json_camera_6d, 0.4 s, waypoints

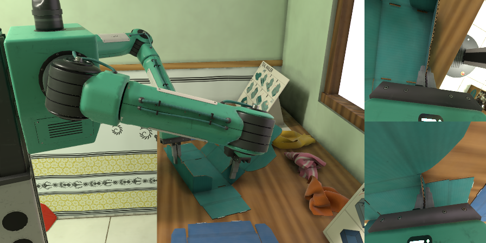R 178 190 1192, -17 94 31, 34 35 -88, 2. L -20 151 1291, 9 99 11, -94 12 -32, 2. Base. Camera 674, -1 -93 -38
{"right": {"position": [0.178, 0.190, 1.192], "rotation": [0.926, 0.047, 0.373, 0.335, 0.347, -0.876], "gripper": 0.002}, "left": {"position": [-0.020, 0.151, 1.291], "rotation": [0.328, 0.077, -0.941, -0.941, 0.118, -0.318], "gripper": 0.002}, "base": [0.000, 0.000, 0.000]}

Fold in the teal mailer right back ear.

{"right": {"position": [0.164, 0.195, 1.188], "rotation": [0.931, -0.265, 0.249, 0.333, 0.346, -0.877], "gripper": 0.004}, "left": {"position": [-0.021, 0.155, 1.293], "rotation": [0.328, 0.077, -0.942, -0.941, 0.116, -0.318], "gripper": 0.000}, "base": [0.000, 0.000, 0.000]}
